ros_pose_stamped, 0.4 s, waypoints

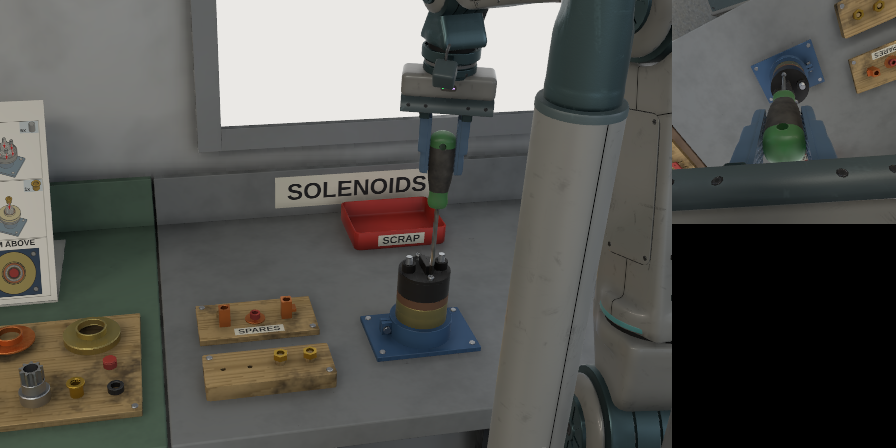R 458 118 283, 0 0 -100, 17 98 0, 31. Base. Camera -546 326 730, 88 -7 -47, -6 -100 3
pose: {position: {x: 0.4584, y: 0.1176, z: 0.2832}, orientation: {x: 0.087, y: 0.996, z: 0.001, w: 0.001}}
gripper: {position: 0.0315}
base: {forward: 0.0000, left: 0.0000, turn_left: 0.000}

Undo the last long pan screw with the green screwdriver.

pose: {position: {x: 0.4586, y: 0.1178, z: 0.2841}, orientation: {x: 0.488, y: 0.873, z: 0.000, w: 0.001}}
gripper: {position: 0.0218}
base: {forward: -0.0002, left: 0.0000, turn_left: 0.000}
